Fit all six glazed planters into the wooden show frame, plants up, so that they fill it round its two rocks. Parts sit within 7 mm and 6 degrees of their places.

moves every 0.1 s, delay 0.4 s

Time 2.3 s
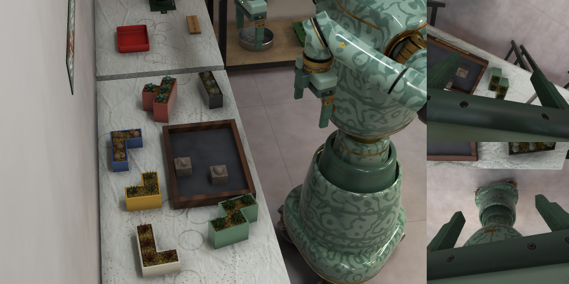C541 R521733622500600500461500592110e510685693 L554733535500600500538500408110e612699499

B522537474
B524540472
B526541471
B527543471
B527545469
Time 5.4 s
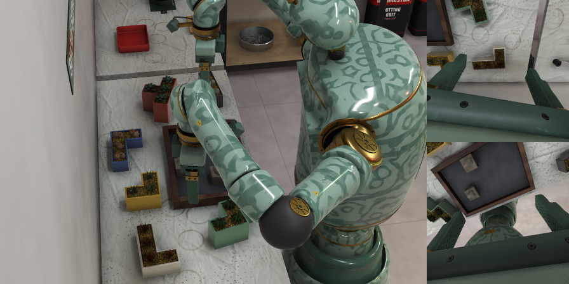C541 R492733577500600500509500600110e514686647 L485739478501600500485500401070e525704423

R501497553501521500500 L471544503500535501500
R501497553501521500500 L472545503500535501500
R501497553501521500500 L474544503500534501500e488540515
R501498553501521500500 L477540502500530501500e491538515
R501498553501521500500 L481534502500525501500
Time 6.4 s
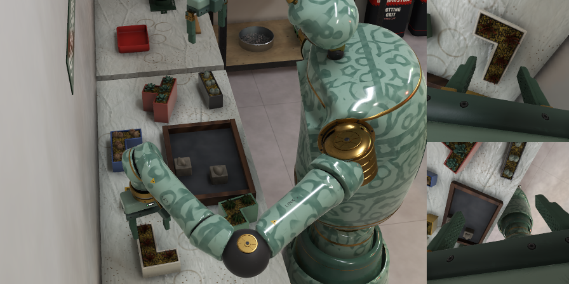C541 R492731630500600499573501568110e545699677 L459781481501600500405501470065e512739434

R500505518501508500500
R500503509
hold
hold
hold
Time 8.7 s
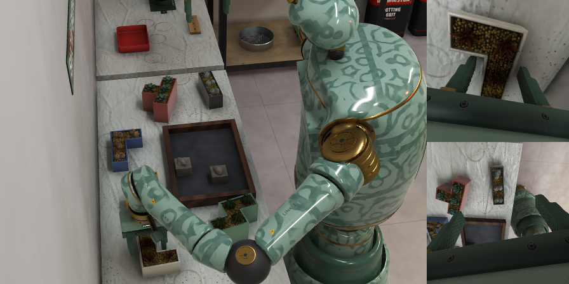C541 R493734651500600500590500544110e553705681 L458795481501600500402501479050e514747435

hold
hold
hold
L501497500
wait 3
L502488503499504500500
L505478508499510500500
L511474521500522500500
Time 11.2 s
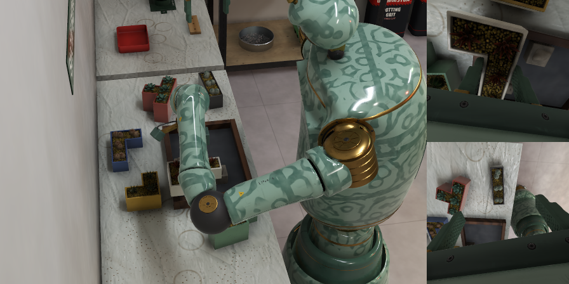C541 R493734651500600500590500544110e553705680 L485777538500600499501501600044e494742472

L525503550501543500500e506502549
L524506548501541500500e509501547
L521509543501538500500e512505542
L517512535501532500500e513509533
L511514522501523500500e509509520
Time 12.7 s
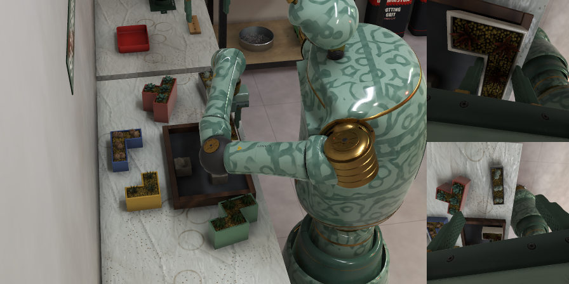C541 R493733651500600500590500544110e553705681 L506784583501600500599499515044e500747513

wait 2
L500499500
L500500500500500501500
L500502501
L501503501
L501503500
L501503499
L500504499
L500504500
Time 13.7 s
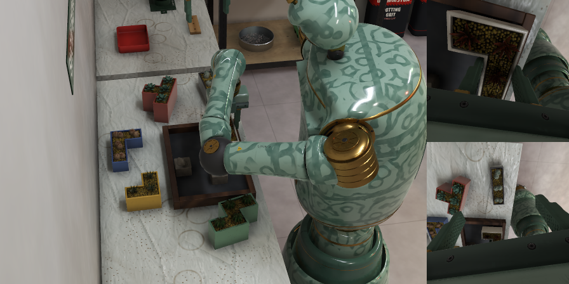C541 R493733651500600500590500544110e553705681 L506785583500600500599500515044e500748513

L500504500
L501504500
L501504500
L500503500
L500503499
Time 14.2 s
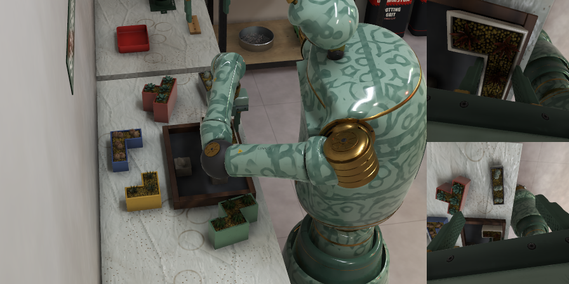C541 R493733651500600500590500544110e553705681 L506788583500600500599500515044e501750513

L500504499
L501504500
L501503500
L501502500
L500502499
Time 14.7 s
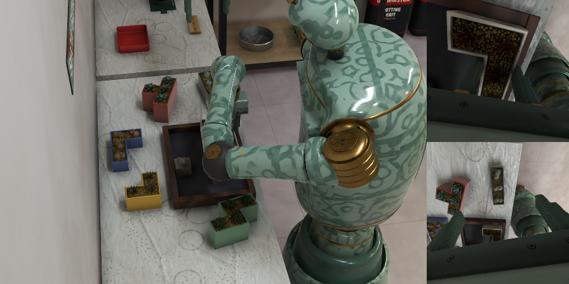C541 R493733651500600500590500544110e553705681 L506791583500600500599500515044e502752513

L500498500
hold
hold
hold
hold
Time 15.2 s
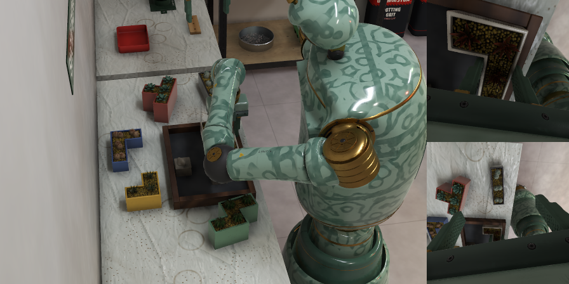C541 R493733651500600500590500544110e553705681 L506792583500600500599500515044e502753513

hold
R501510498500501500460 L500500499500500500510
R501522496500502500460 L500498499500500500507
R501534494500504500468 L501488500
R502541493500505500500 L501478498
R502547492500505501500 L500474485500496500500
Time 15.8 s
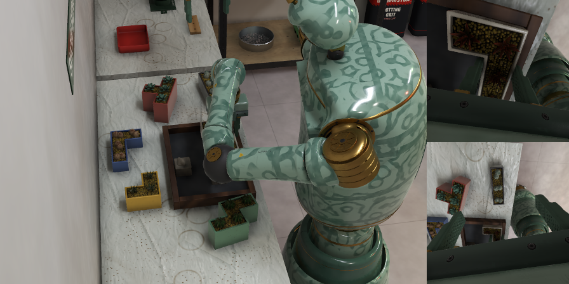C541 R493735651500600500590500543096e553706681 L506792583500600500599500515052e502753513

R502549491500505501500 L500475470499491500500
R502550490500505500500 L500480457499488500500
R502549491499505500500 L500484450500486500500
R502544493499505501500 L500487446500485499500e488486448
R502537494500504501500 L500488445500485499500e493487447
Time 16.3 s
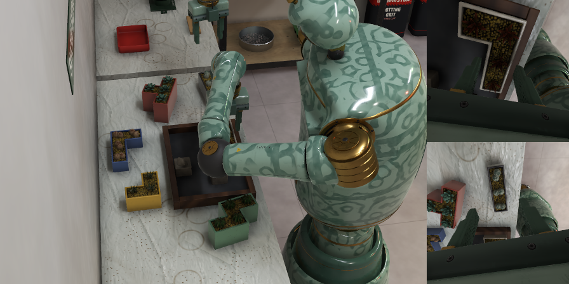C541 R493757648500600501593500536064e554714682 L506782577500600500598501521051e497744507

R501526496500503501500 L499489445499485499500e497485446
R501518497500502500500 L497488444499485500500e501484445
R501509498 L495489445499485500500
L493489445499485499500
L491490446499485499500
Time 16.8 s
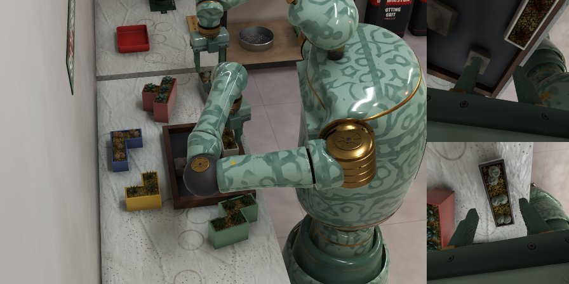C541 R494778644500600500596500528064e554719683 L505775550500600500589500545051e492736481

L490490446499485500500
L490491446499485500500
L490491446500485499500
L492491446500485499500
L494492445499485500500e539496454
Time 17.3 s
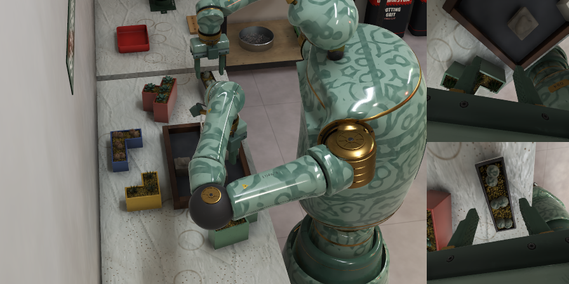C541 R494781644500600500596500527064e554719683 L502770522500600500574500567051e498729452

L495492445499486500500e541497459
L497493444499485500500
L499493444499485500500
L501493445499485500500
L503493445500485500500
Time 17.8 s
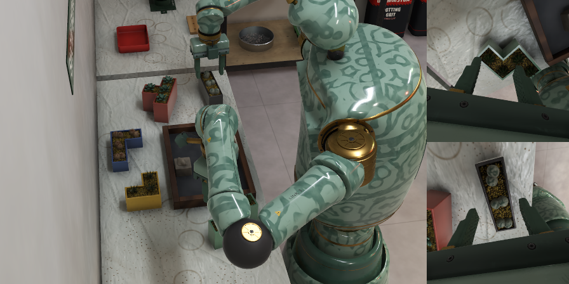C541 R494780644500600500596500527064e554719683 L498765494500600500554500584051e517726426

L505494446500485500500
L509494446499485499500
L512495447499486499500
L513496453499487500500
L512498461499489500500
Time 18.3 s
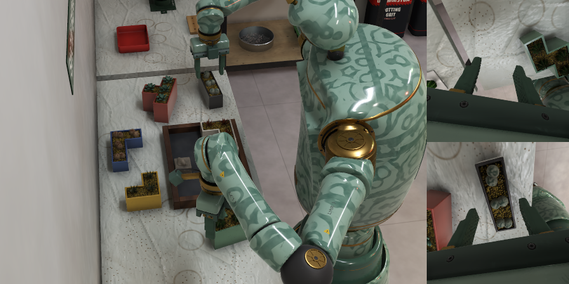C541 R494780644500600500596500527064e554719683 L498762466500600500529500596051e543723411

L509500472499492500500
L506502482500495500500
L503502491500497500500
hold
hold
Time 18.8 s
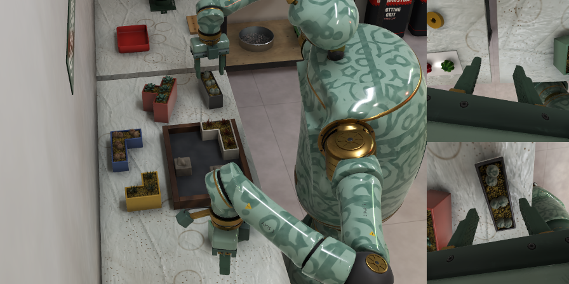C541 R494780644500600500596500527064e554719683 L504760443501600500508500600051e565720407

hold
hold
R501505500
R501511499
R502518499499500500500
R502521499
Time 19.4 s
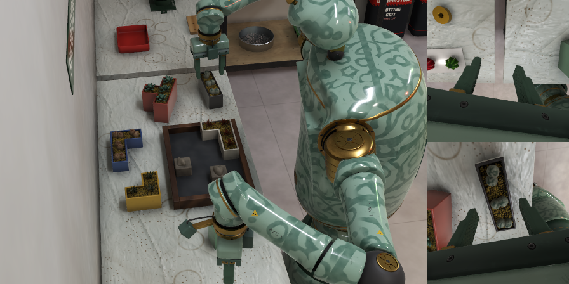C541 R494780644500600500596500527064e554719683 L505761441501600500506500600051e567720407

R501521499
R500519499
R500515500
R501510500
hold
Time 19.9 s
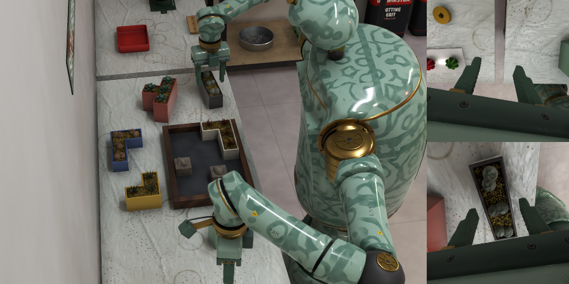C541 R494789643500600500596500527064e553720683 L505761441501600500506500600051e567720407

hold
hold
R500499500500500500466
hold
hold
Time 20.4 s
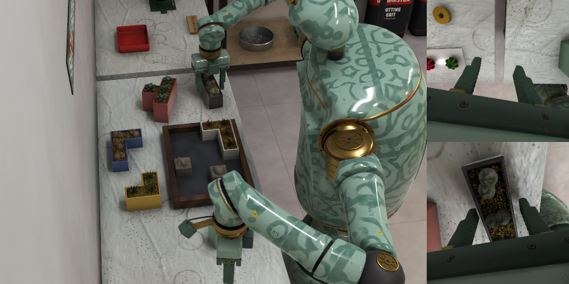C541 R494794643500600500596500527064e552721682 L505761441501600500506500600051e567720407

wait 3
R500490500500504500500
R499480498500510500500
R497473491500522501500
R495472483500534500500
R492474475500541500500
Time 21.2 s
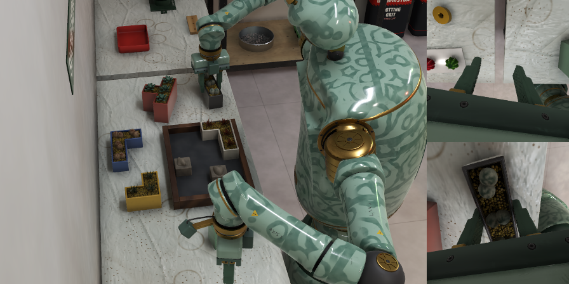C541 R494794643500600500596500527044e552721682 L505761441501600500506500600051e567720407

R490478470500543500500e474486492
R490482467500544500500
R490484466499545500500
R489487465499545500500
R488488464500545500500
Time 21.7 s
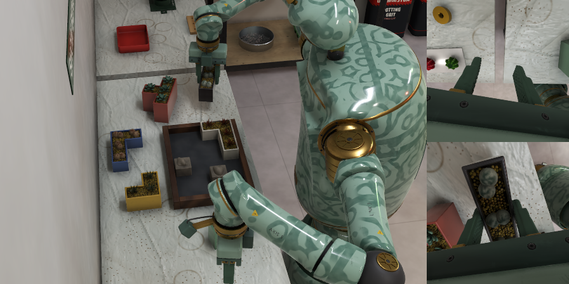C541 R492781635500600500597500474044e545717680 L505761441501600499506500600051e567720407

R489490464500544500500
R489491464500545501500e470496481
R489493464499545501500e471497479
R488494464499545500500e471498477
R489495463499545500500
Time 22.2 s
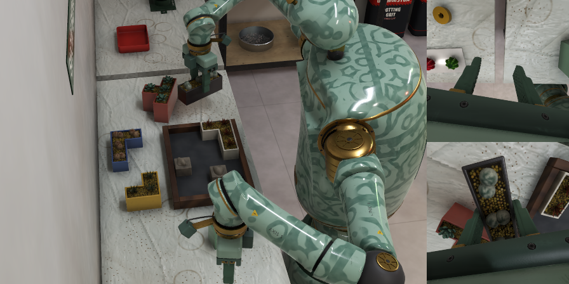C541 R486774617500600500548500412044e528713672 L505761441501600499506501600051e567720407

R489497463500545500500
R488499464500545500500
R489501464500545500500
R489504465500545500500
R490508466499544500500
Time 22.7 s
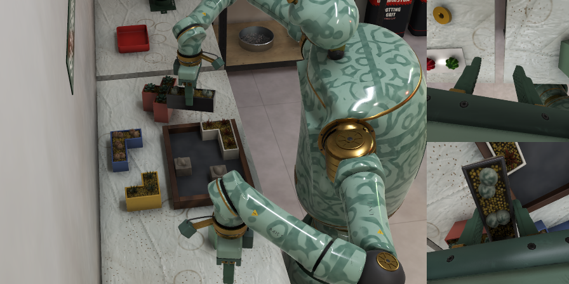C541 R479772598500600500470500405044e513713659 L505761441501600499506501600051e567719407

R492512472499539501500
R494515480500533501500
R497515490500523500500
R500512496499513500500
R501507499499506500500
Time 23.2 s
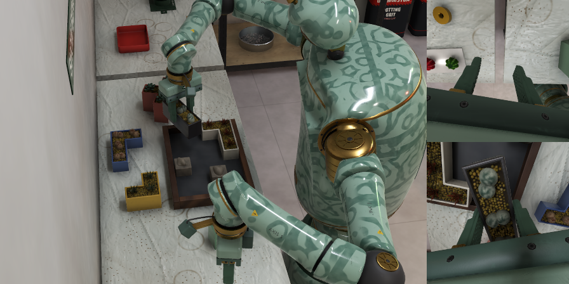C541 R473774580500600500410500456044e502719645 L505761441501600499506500600051e567719407

hold
hold
hold
R501499501501499500500
R500500503
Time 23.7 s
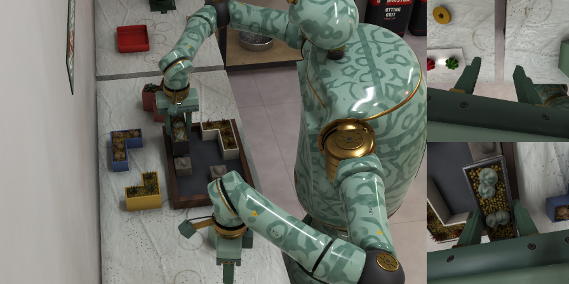C541 R472781576500600499401499485044e500724642 L505761441501600500506500600051e567719407

R500501502
R500502501
R501504501
R501504500
R501504500
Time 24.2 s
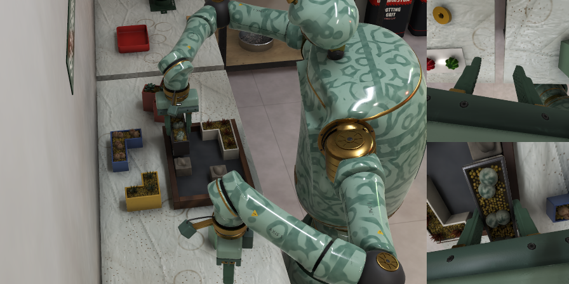C541 R472782577500600500401500484044e500724642 L505761441501600500506500600051e567719407

R500504500
R500504500
R501504500
R501504500
R501505500
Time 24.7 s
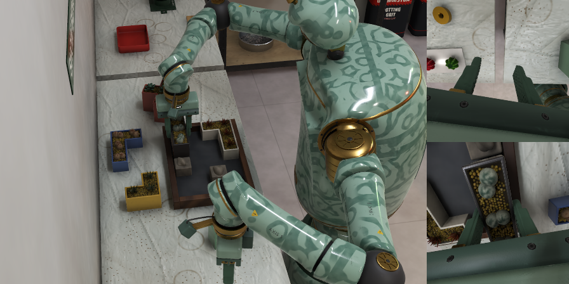C541 R472784577500600500401500484044e500726642 L505761441501600500506500600051e567719407

R500505500
R501504500
R501503501
R501504501
R500504500
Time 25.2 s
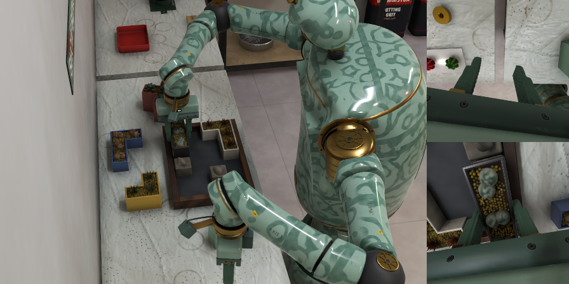C541 R472788577500600500401500484044e500728642 L505761441501600500506500600051e567719407

R500503500
R501502500
R501502500
hold
hold
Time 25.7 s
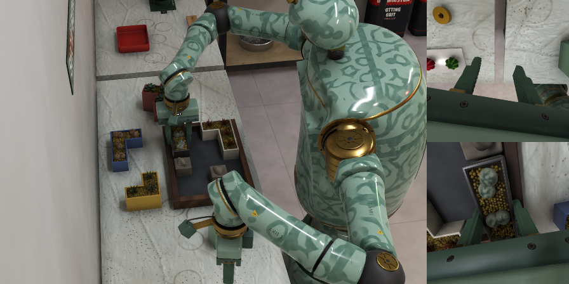C541 R472790577500600500401500484044e500729642 L505761441501600500506500600051e567719407

hold
R500499500
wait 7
R501499500500500500510
R501499500500500500507
hold
R500500500
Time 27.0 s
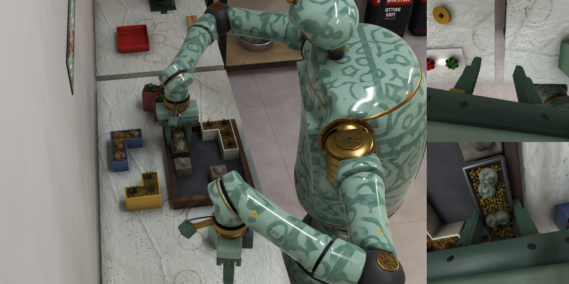C541 R472791577500600500401500484044e500730642 L505761441501600500506500600051e567719407

R500498500
R500491500
R500481500
R497472501
R489468502500500500540
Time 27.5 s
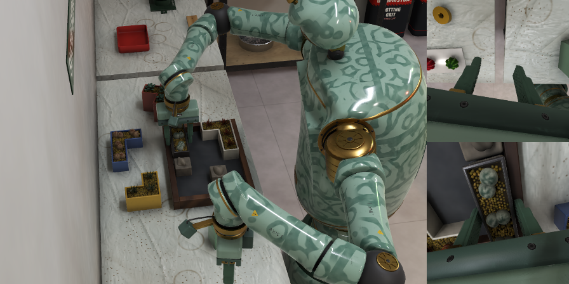C541 R472791577500600500401500484051e500730642 L505761441501600500506500600051e567719407

R474476504500500500540
R462487505500500500540
R456496506500500500519
R454500506
R455503507
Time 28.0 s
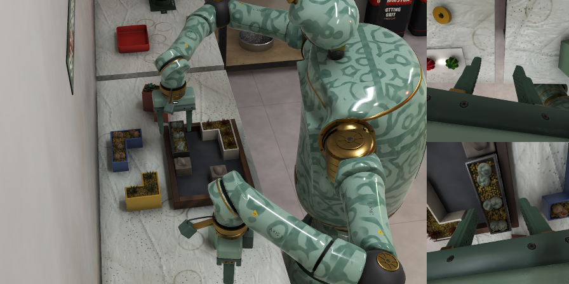C541 R466778577500600500401500483091e500722641 L505761441501600500506500600051e567719407

R457506507
R461510506
R469512504
R481513503
R490512502
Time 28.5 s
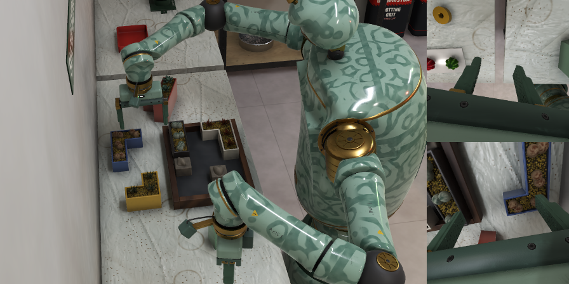C541 R443778581501600500401501483110e495721630 L505761441501600499506500600051e567719407

hold
hold
R500500500
hold
R500501500
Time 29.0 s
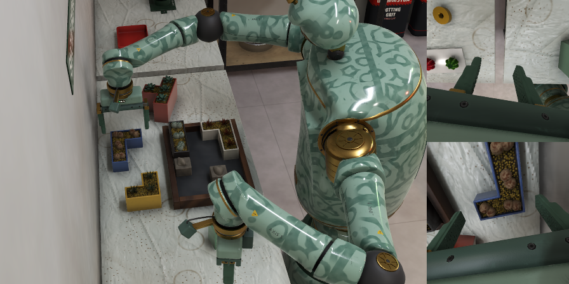C541 R434784582500600500401500483110e493724623 L505761441501600500506500600051e567719407

R500507501
R501513501501500501500
R501518501
R500520501
R500516501
R501511500
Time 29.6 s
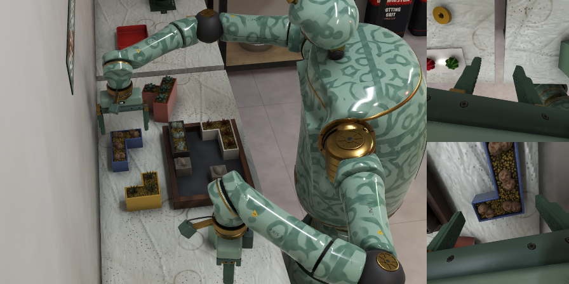C541 R434786582500600500401500483110e493726622 L505761441501600500506500600051e567719407

R501504500
hold
R500500500
R500500500500501500466
hold
